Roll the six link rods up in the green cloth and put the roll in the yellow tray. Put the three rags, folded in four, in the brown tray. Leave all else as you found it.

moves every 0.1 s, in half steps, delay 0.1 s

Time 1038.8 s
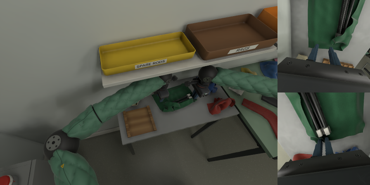C558 R587685355501600497474504596011e702627305 L530676348505600501528500404034e428626269

R494498516504500501500
R494500516
R495498515503500500500
R494496513503500500500
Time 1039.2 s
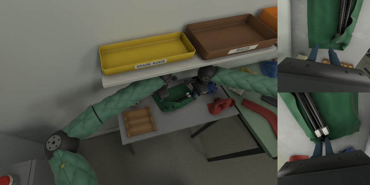C558 R586686359500600499474501597011e700627305 L530676348505600501528500404034e428626269

R495494509
R496492507
R498488509
R498486509500500500506
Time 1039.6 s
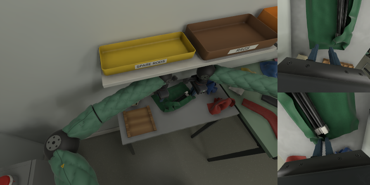C558 R585685361500600500474500597011e699627306 L530676348505600501528500404034e428626269

R494484510
R489482509500500500512
R484478513
R480476514500498500518
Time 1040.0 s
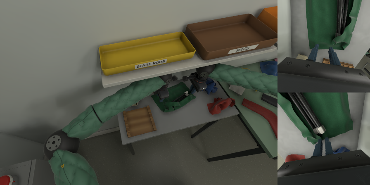C558 R584682363500600500474500596011e697626307 L530676348505600501528500404034e428626269

R477476512
R477476512500498500506
R482480511
R485484508
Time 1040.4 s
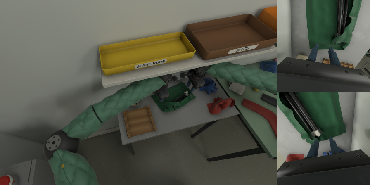C558 R580678367500600499473501596035e692624310 L530676348505600501528500404034e428626269

R490490502
hold
hold
hold
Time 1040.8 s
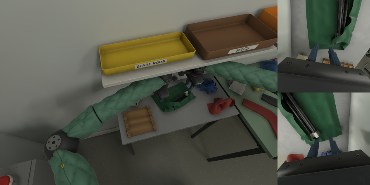C558 R578677367500600499472501596035e691624310 L530676348505600501528500404034e428626269

R501498496 L497498500500492500500
R501498493503498500500 L497498500500486500500
R501496493 L496500502500480500500
R499496492500496500500 L496500502500478500500
R501496490 L496500502500476500500
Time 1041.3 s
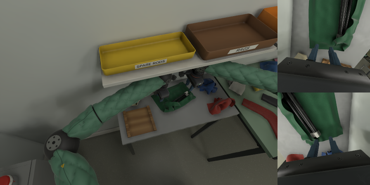C558 R578677367500600500472499596035e692624310 L530677348504600502538500407034e428626269

R501498490500496500500 L496500502499474502500
R501496490e496498502 L496500505499472502500
R501496490500496500500 L496500505500472500500e508504507
R502496489 L495500503500468500500
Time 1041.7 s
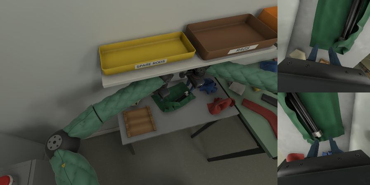C558 R579677365500600500469500595035e693623309 L529678350503600502555500416034e429627269

R500496487500496500500 L495498503500468500500
R500498487500496500500 L495504503498466499500
R500498487500496500503 L493502505498466499500
R500498487500496500500 L493500505500464500500
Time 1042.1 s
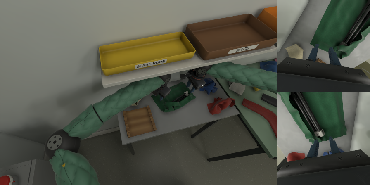C558 R579677363500600500466500594035e694623309 L528678351503600502573499432034e429627269

R502498486500496500500 L495500506499464502500
R503496487500496500500 L495500506499464502500
R503496487500496500500 L493502505500464500500e508502507
R500496487500496500500 L493502505500462500500
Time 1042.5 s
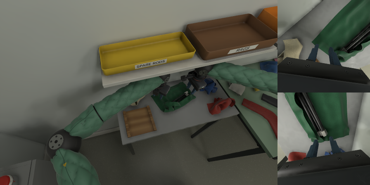C558 R580677361499600500463500593038e696623308 L527679352502600502588499453034e429627270

R500498487500496500500 L493500505500462500500
R500498487500494500500 L495502503500462500500
R502498489 L493502505499464502500
R500496487500496500500 L493502505499464502500
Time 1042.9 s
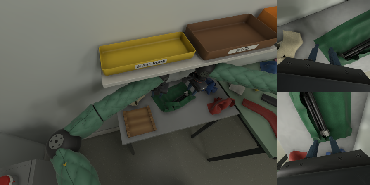C558 R580677359499600500461500592038e696623308 L526680353502600502597499476034e429627270

R502496486500496500500 L495500503500464500500
R502496486501496498500 L495500503500466500500
R502496489501496498500 L495500503500468500500
R501498490500496500500 L496500505500468500500e512504508
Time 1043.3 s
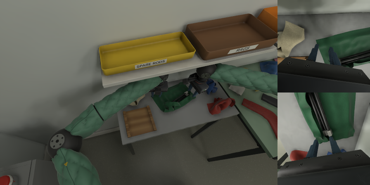C558 R581677356500600500458499591038e698623307 L525681355500600501600500505034e430628270

R501498490500496500500e495504503 L496500505500470500500
R501496490500496500500e493512505 L495500503500472500500e511502509
R502500489e495518503 L494506500497472500500
R499494492500498500500e495506503 L496496505500474500500
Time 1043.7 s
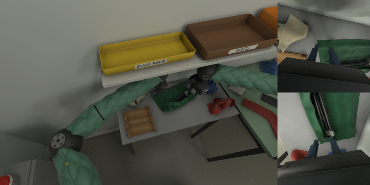C558 R581678354500600500455500589038e698624306 L524682356500600501597500523034e430628271

R501496490500498500500 L499500502500476500500
R501498490500498500500 L497500500500480500500
R501494493500498500503 L496498502500482500500
R500496494 L497500500500486500500
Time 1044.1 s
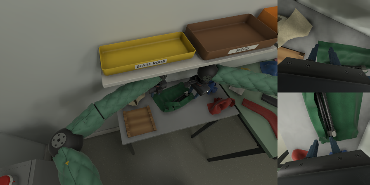C558 R582677353500600500454500589038e699624306 L524682357500600500591500541034e431628271

R500496494500498500500 L497500500500488500500
hold
hold
hold
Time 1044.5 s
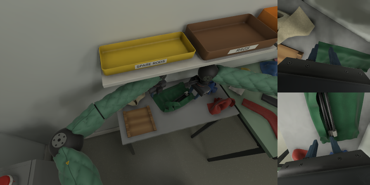C558 R582677352499600500453500588041e700624306 L523682357500600500588500548034e431628271

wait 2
R497502497503500500500 L500500497
R497506497506500500500 L500506497
R495508496507500501500 L500510497
R495510496509500502500 L501512498
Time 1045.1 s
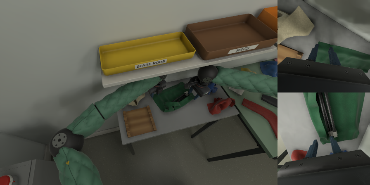C558 R582679352499600503453497588041e700624306 L524684357500600500588500548034e431629271

R495510496509500502500 L501510498
R495510496509500502500 L500510497
R494506495507500501500 L498508499
R495504496506500500494 L498506499
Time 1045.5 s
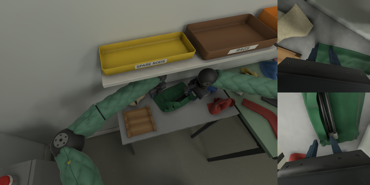C558 R581681352498600509453491588041e701626305 L524687357500600500588500548034e431630271

R494500500
R496500502502500501488 L498502499500498500490
R496498505 L501502498500498500490
R496498505500500500493 L503502500500500500491
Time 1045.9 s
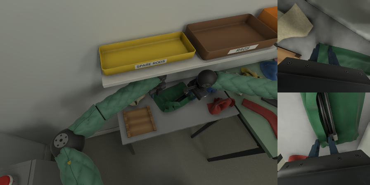C558 R580682352497599510453490588029e701626305 L524687357500600500588500548024e431630271

R496496505 L503502500
R495496503500500500492 L503502500500500500490
R496496505 L503502500500500500496
R495496503500500500496 L503502500500500500497
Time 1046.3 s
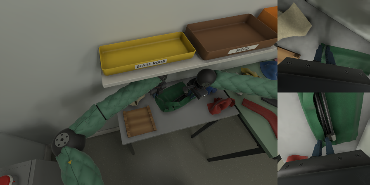C558 R579682354497599510453490588014e700626306 L525687358500600500588500548015e432630272

R497496503 L503502500
R496496502500500500497 L503502500500500500492
R496496505 L502502501
R496498505500500500504 L502502501500500500497
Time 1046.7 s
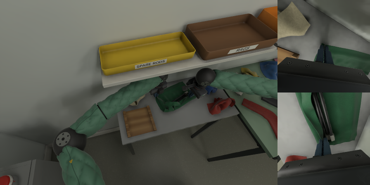C558 R579682354497599510453490588003e699626306 L526687358500600500588500548004e433630272

hold
L500502497500500500505
R498496499501500498495
L498502499500500500495
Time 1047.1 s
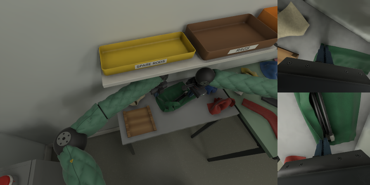C558 R579682355498599510453490588003e699626306 L526687358499600500588500548004e433630273

hold
R498498499
L500502497
hold
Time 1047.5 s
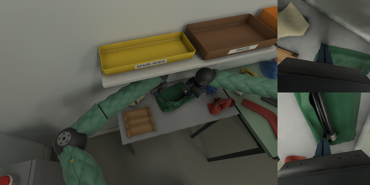C558 R579682355498599510453490588002e698626307 L526687359499600500588500548002e433630273

R498496499
hold
hold
hold
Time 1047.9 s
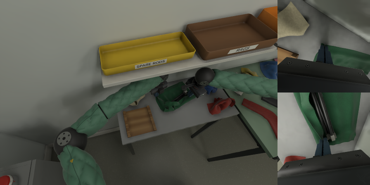C558 R579682355498599510453490588002e698626307 L526687359499600500588500548002e433630273

R498490499
R499484502497500500500
R498480506494500500500
R498482509493500499500
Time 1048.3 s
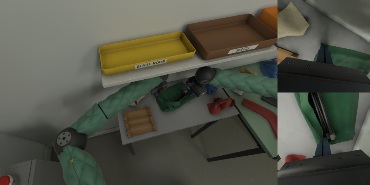C558 R578680356498600508453492588002e698625307 L526687359499600500588501548002e433630273

R496488510494500498500
R492496512491500498500
R490498515489500498500
R489498519487500497500
